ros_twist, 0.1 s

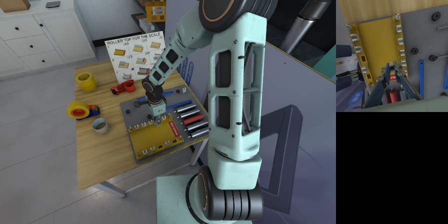R 406 167 98, 1 1 -100, 91 41 1, 13. Camera -7 131 735, 59 -3 -80, -6 -100 0

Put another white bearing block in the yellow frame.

twist: {linear: {x: -0.263, y: -0.019, z: 0.000}, angular: {x: 0.01, y: -0.01, z: -0.12}}
gripper: {position: 0.007}
